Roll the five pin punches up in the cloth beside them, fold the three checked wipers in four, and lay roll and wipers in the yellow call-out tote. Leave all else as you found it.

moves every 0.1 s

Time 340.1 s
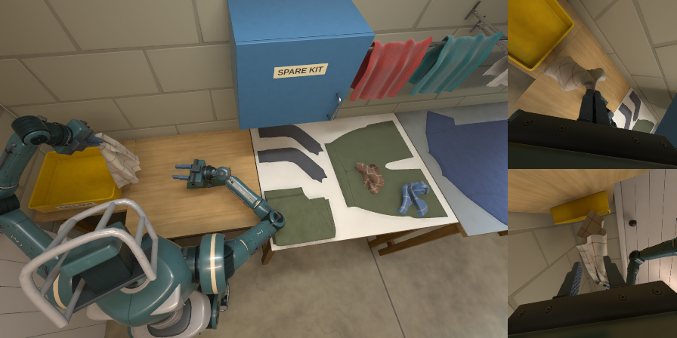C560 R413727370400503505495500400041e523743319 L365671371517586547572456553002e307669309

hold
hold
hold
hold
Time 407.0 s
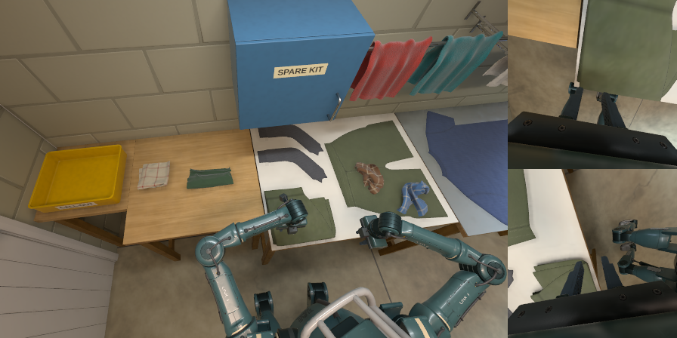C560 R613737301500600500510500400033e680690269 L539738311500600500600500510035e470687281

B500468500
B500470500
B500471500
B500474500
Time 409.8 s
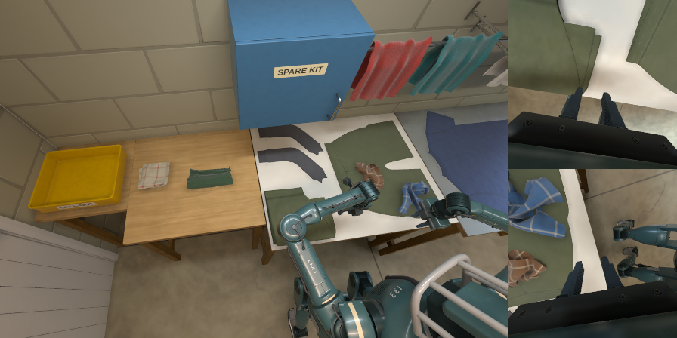C560 R677737320500600500510500400033e744690287 L603738330500600500600500510035e534687299

B513462500
B512463500
B512464500
B511466500
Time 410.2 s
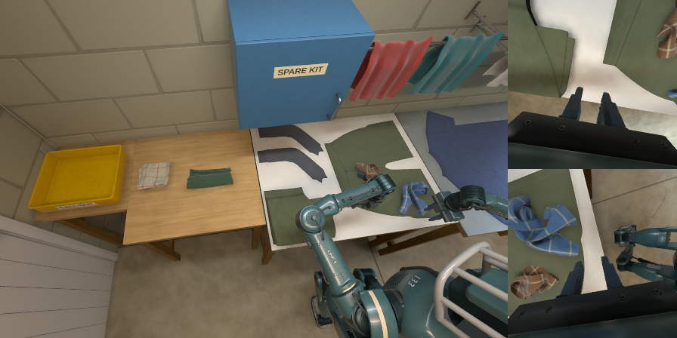C560 R693737327500600500510500400033e760690294 L619738337500600500600500510035e550687306

B511468500
B510471500
B509474500
B508476501
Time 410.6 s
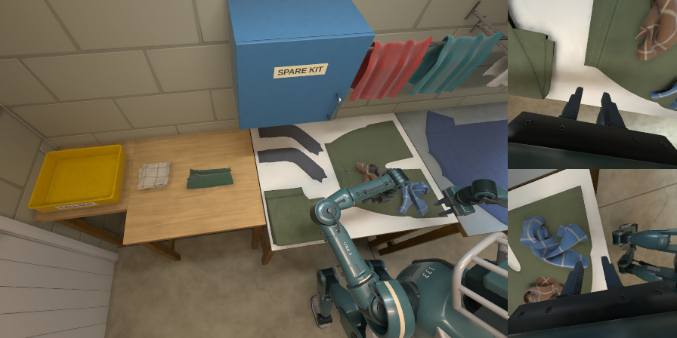C560 R705737333500600500510500400033e773690300 L632738343500600500600500510035e563687312

B507479501
B505483500
B504487499
B503491500
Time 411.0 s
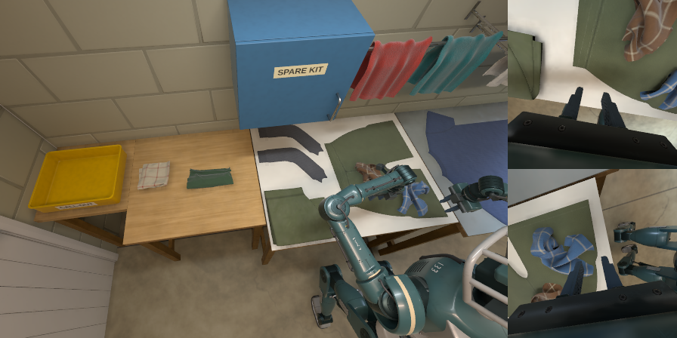C560 R713737336500600500510500400033e781690303 L639738346500600500600500510035e570687315

B502495500
hold
hold
hold
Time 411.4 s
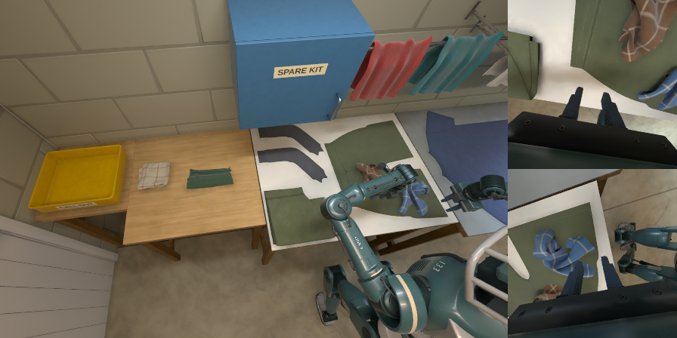C560 R714737336500600500510500400033e782690304 L640738347500600500600500510035e571687316

hold
hold
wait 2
L509508507500500500507
L518516513500500500514
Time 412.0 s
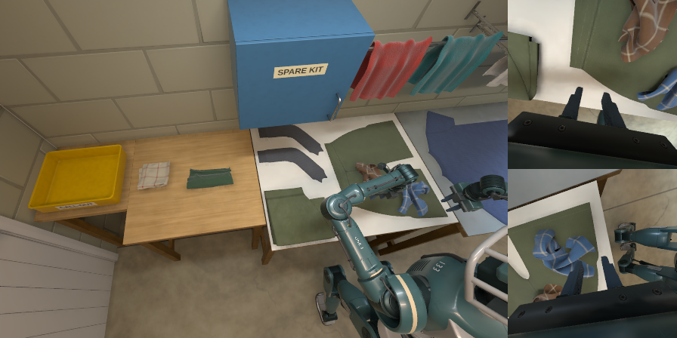C560 R714737336500600500510500400033e782690304 L641738347500600500600500510036e573688317

L523519515
L522518515500501500506
L522518515
L522519516501500500507
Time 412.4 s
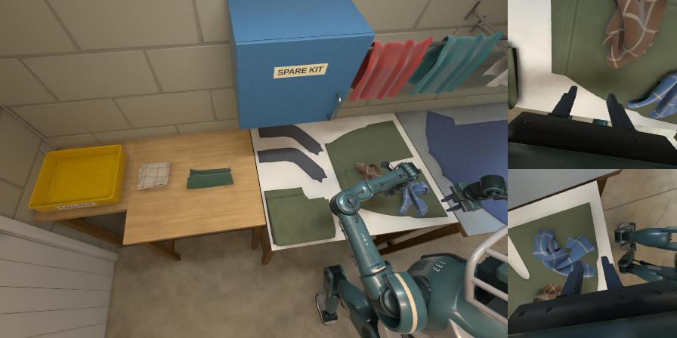C560 R714737336500600500510500400033e782690304 L651747354500600499600500509055e584693322

L522519516501500500500
L520517514
L512510508
L504503503
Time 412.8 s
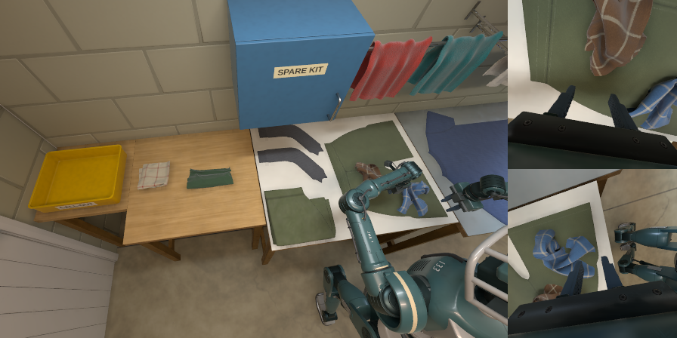C560 R714737336500600500510500400033e782690304 L659754360500600500600500509062e593697324

hold
hold
hold
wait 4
L501508506
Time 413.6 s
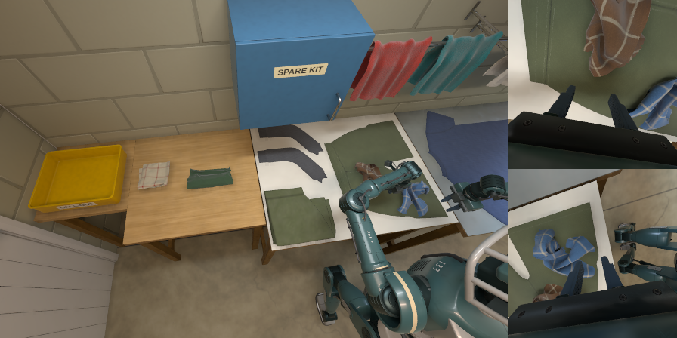C560 R714737336500600500510500400033e782690304 L659754360500600500600500509062e593697324

L501516512
L502520514
L502518514e511506502
L502515509
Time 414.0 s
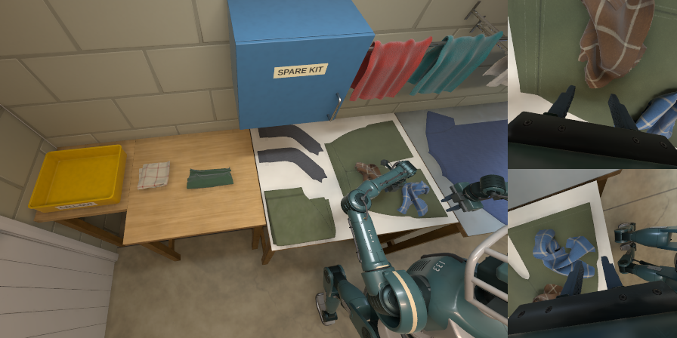C560 R714737336500600500510500400033e782690304 L660762366500600500600500509062e597700325

L501513504
L500512501
L500512502
L500512502
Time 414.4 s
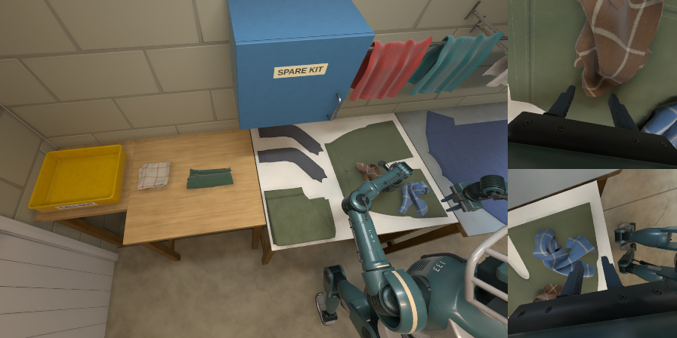C560 R714737336500600500510500400033e782690304 L660767367500600500600500509062e598703325

L500511501
L500507500
hold
hold
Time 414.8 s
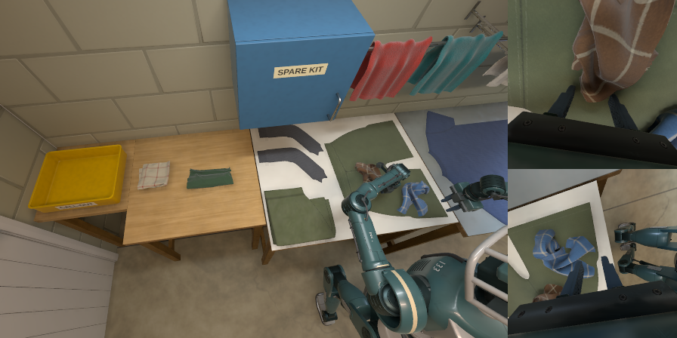C560 R714737336500600500510500400033e782690304 L660771367500600500600500509062e599705325

L500499500500500500492
hold
hold
hold
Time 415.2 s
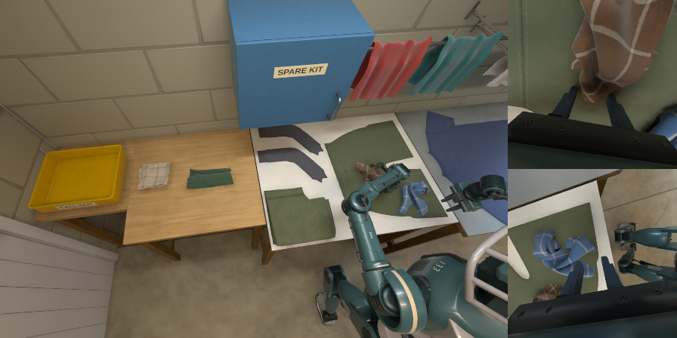C560 R714737336500600500510500400033e782690304 L660770367500600500600500509054e599705325

L500500501500500500492
hold
hold
L500500499500500500490
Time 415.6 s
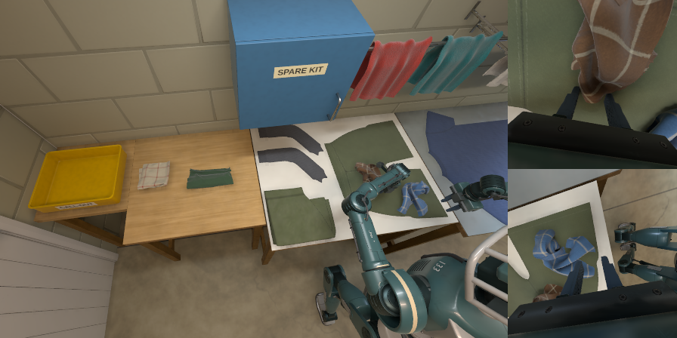C560 R714737336500600500510500400033e782690304 L660770367500600500600500509042e599705325

hold
L500500500
hold
L500500500500500500492
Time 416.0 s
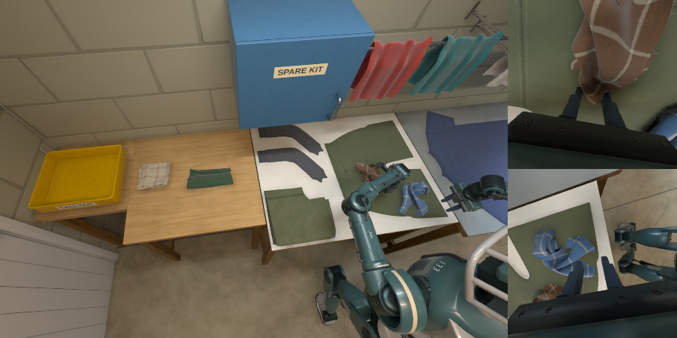C560 R714737336500600500510500400033e782690304 L660770367500600500600500509032e599705325

hold
hold
hold
L500500500500500500490
L500500500500500500490
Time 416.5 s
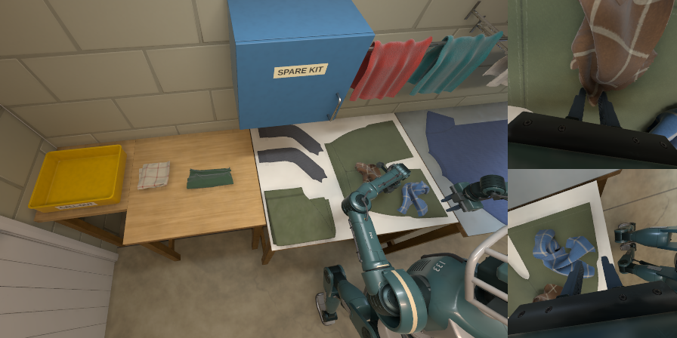C560 R714737336500600500510500400033e782690304 L660770367500600500600500509019e599705325

hold
L500500500500500500503
L500500500500500500493
hold
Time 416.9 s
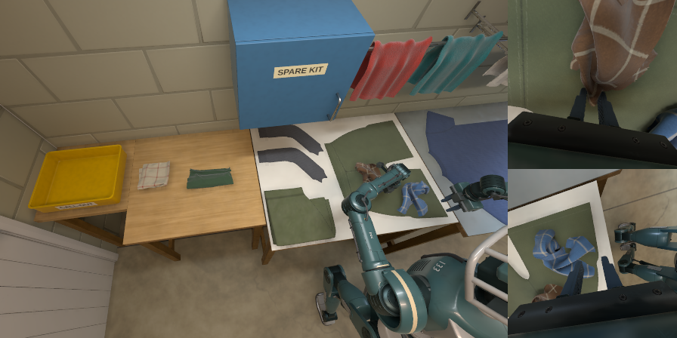C560 R714737336500600500510500400033e782690304 L660770367500600500600500509017e599705325

hold
hold
L500500500500500500495
hold
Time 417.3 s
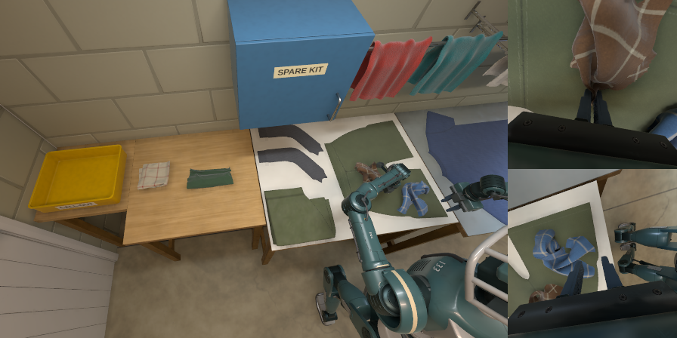C560 R714737336500600500510500400033e782690304 L660770367500600500600500509003e599705325

hold
L500500500500500500504
L500500500500500500495
hold
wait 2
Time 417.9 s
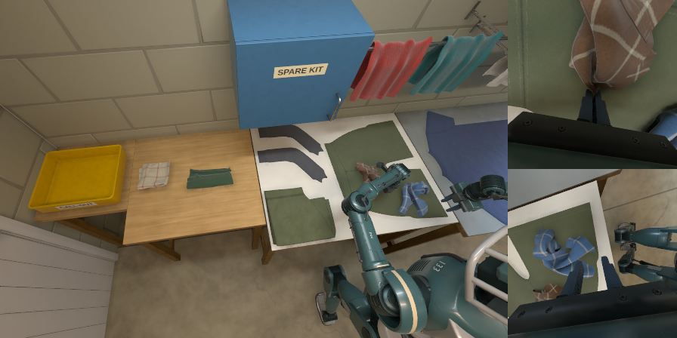C560 R714737336500600500510500400033e782690304 L660770367500600500600500509003e599705325

hold
hold
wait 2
L500493501
L500486502
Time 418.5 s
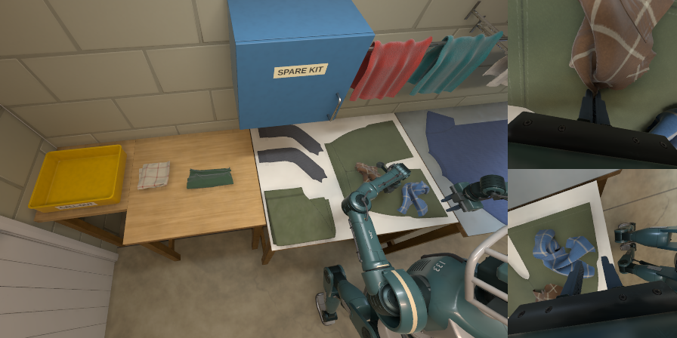C560 R714737336500600500510500400033e782690304 L660769367500600500600500509002e599704325

L500483502
L500483502
L500483502
L500484502
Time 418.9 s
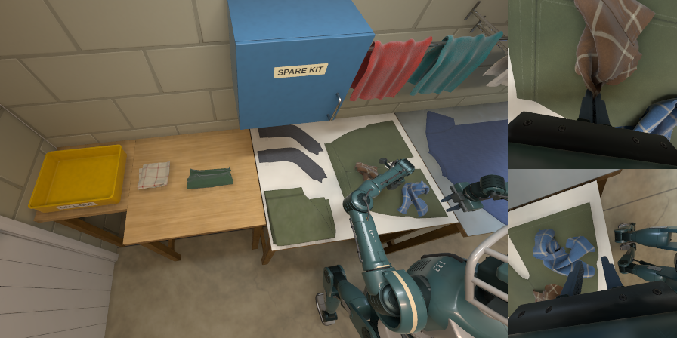C560 R714737336500600500510500400033e782690304 L660762368500600500600500509002e599701325

L500490501
hold
hold
hold
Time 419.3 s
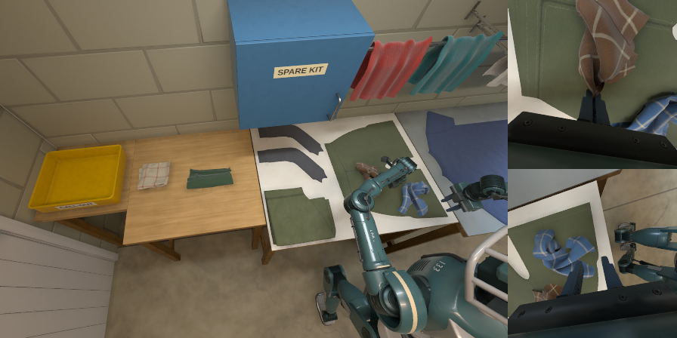C560 R714737336500600500510500400033e782690304 L660759368500600500600500509002e599700325

L499484501
L497469503e500482499
L497463503e500478498
L497463502
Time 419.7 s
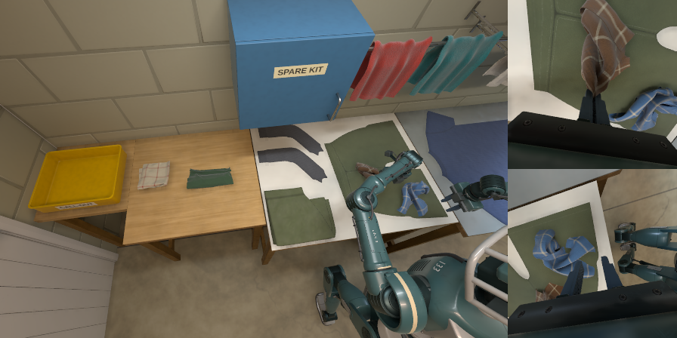C560 R714737336500600500510500400033e782690304 L660749369500600500600500509002e599694325

L497463503
L498464503
L498463503
L497463502
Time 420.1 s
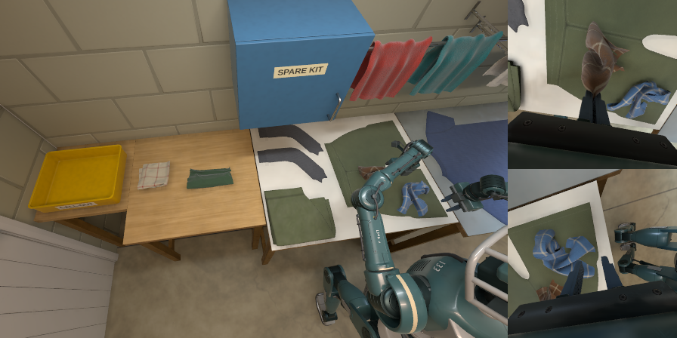C560 R714737336500600500510500400033e782690304 L658730371500600500600500509002e600686324

L495463498
L493464495e498479494
L492464494
L492463493
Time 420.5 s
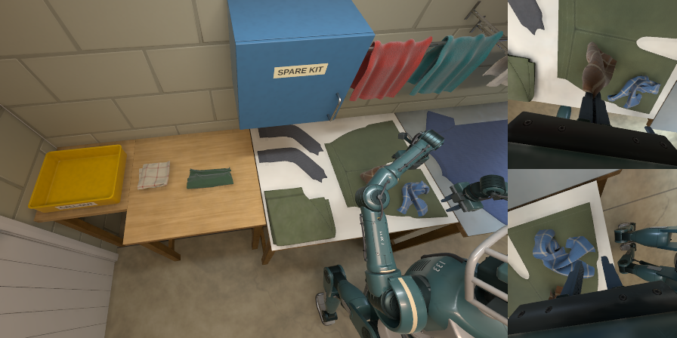C560 R714737336500600500510500400033e782690304 L655714369500600500600500509002e600678321

L492463493
L492463494e501478491
L492464494e502474488
L492464492e501474487
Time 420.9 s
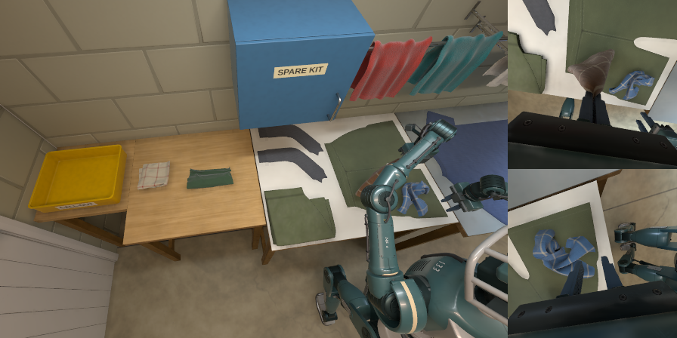C560 R714737336500600500510500400033e782690304 L652698366500600500600500509002e600668317

L487465488500501500500e494473485
L481467485e488472482
L479469483e486474479
L479468482e487477480
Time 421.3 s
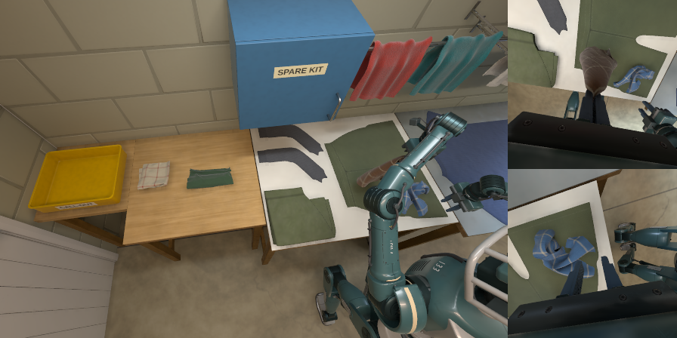C560 R714737336500600500510500400033e782690304 L644683360500600501600500508002e595657310

L479468482499500500500e488478480
L478470483e489481481
L477480484e484488484
L476491485e478493485
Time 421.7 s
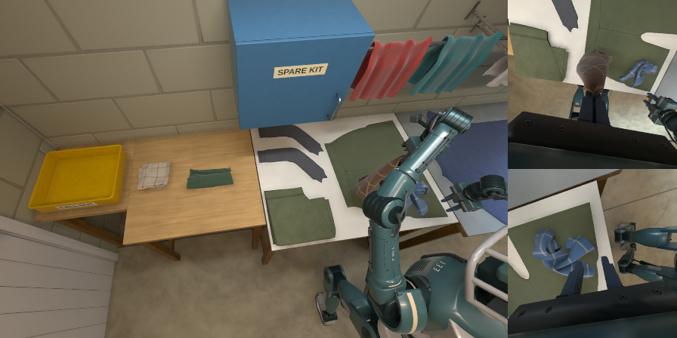C560 R714737336500600500510500400033e782690304 L634673352500600500600500508002e589649302

L476496486e478493484
L476496487e478495484
L476495486e478498486
L476496486e478500487
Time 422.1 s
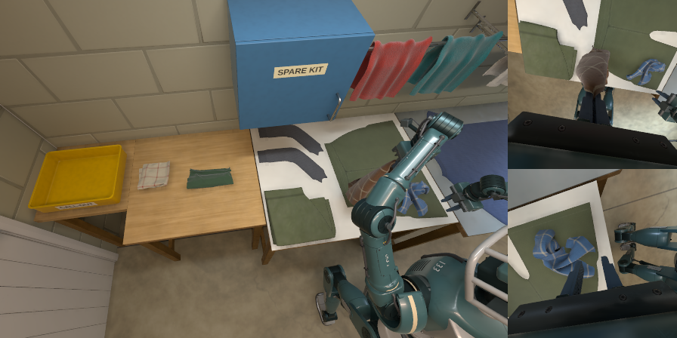C560 R714737336500600500510500400033e782690304 L624671347500600500600500508002e579647295

L476496487e479501486
L478496488e483498485
L486497492
hold
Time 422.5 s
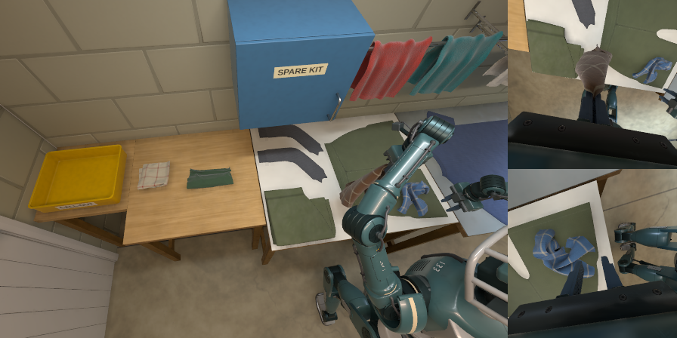C560 R714737336500600500510500400033e782690304 L615669342500600500600500508002e572646290

hold
hold
hold
hold
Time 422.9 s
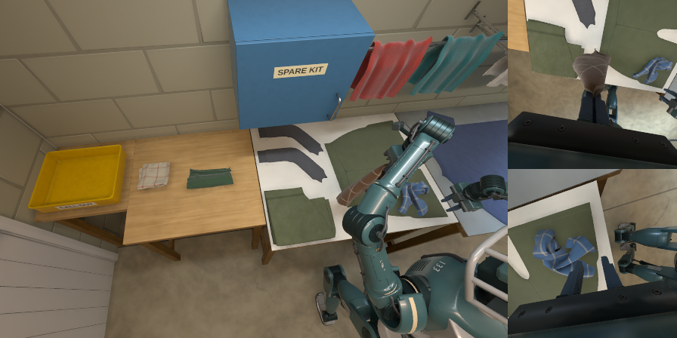C560 R714737336500600500510500400033e782690304 L615669342500600500600500508002e572646290

hold
hold
hold
hold
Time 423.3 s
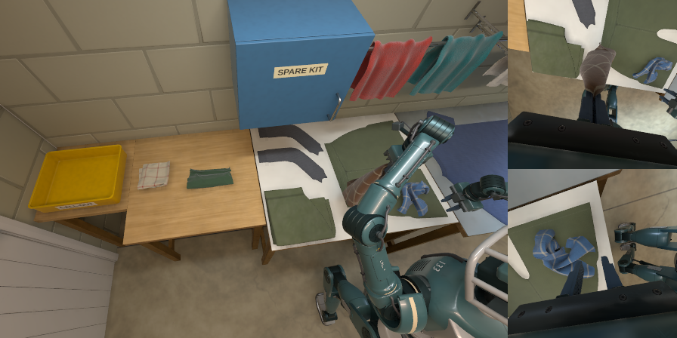C560 R714737336500600500510500400033e782690304 L615669342500600500600500508002e572646290

hold
hold
hold
hold
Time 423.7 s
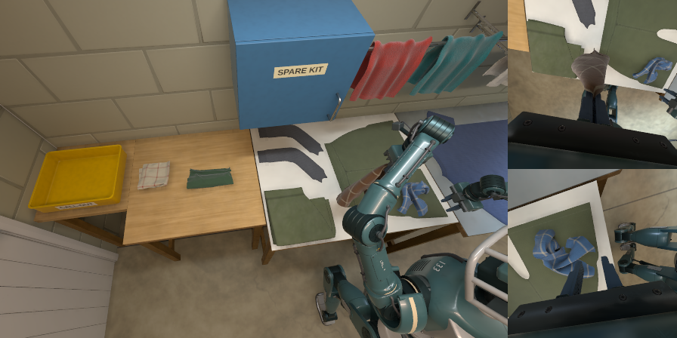C560 R714737336500600500510500400033e782690304 L615669342500600500600500508002e572646290

hold
hold
hold
hold
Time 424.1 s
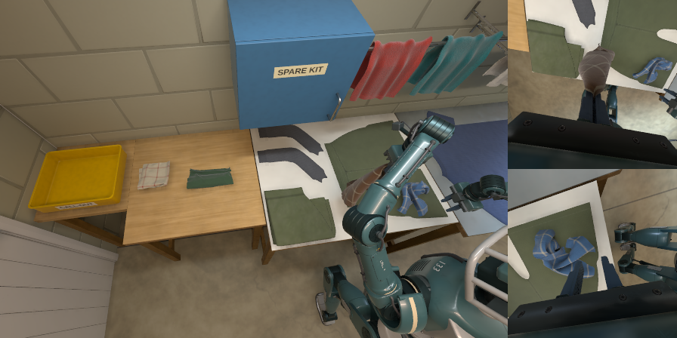C560 R714737336500600500510500400033e782690304 L615669342500600500600500508002e572646290

hold
R492499501499500507500
R484497502499500514500
R481497502498500517500
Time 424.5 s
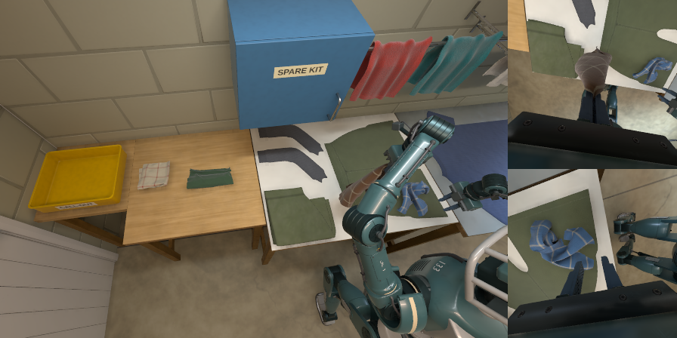C560 R710736337487599499510500400033e783691303 L615669342500600500600500508002e572646290

R481496502498500517500
R481496502498500517500
R481496502499500517500
R481496502499500517500
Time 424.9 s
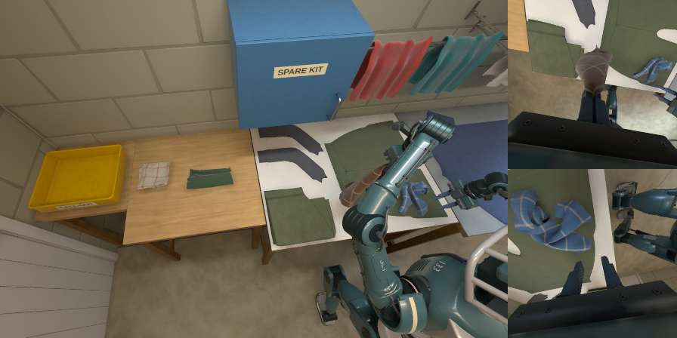C560 R702735338465594497510500400033e785694300 L615669342500600500600500508002e572646290

R481496502498500517500
R482496502498500517500
R482495502498500517500
R482495502498500517500
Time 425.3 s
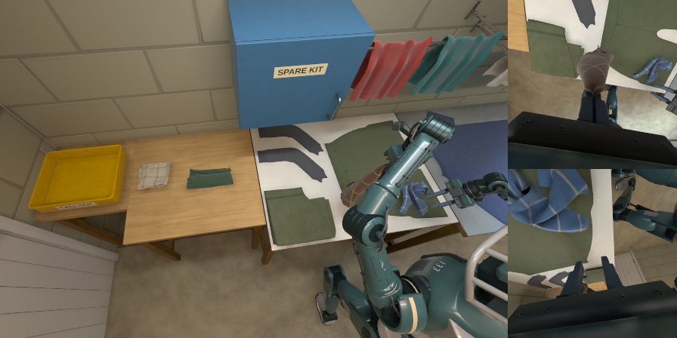C560 R694733339442582495509500400033e787698298 L615669342500600500600500508002e572646290

R482495502498500517500
R482494502498500517500
R483494502499500517497
R483494503499500517500
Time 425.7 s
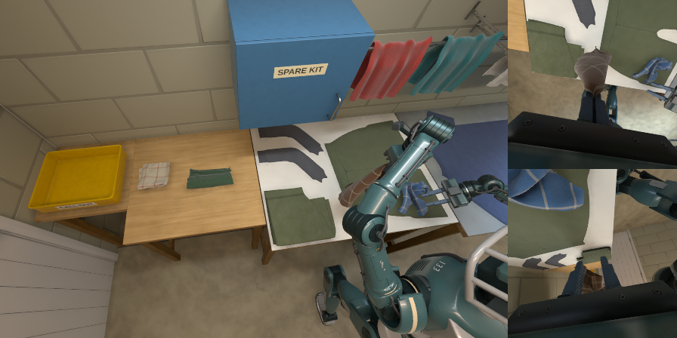C560 R685730340422562493509501400030e787702297 L615669342500600500600500508002e572646290

R483493503498500517500
R483494502498500517500e499506502
R483494501498500517500e498509502
R484493502498500517500e497511504
